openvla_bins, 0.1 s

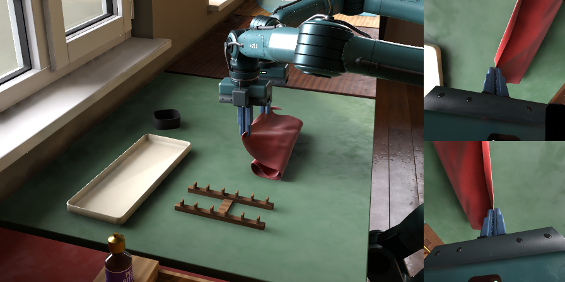R 139 -85 1291, 4 90 44, -95 -11 31, 3. L 80 -26 1170, 5 90 44, 94 11 -32, 3. Base. Camera 1380, 2 -89 -46

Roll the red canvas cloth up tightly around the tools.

129 136 131 129 126 132 0 129 137 132 129 126 131 0 128 128 128
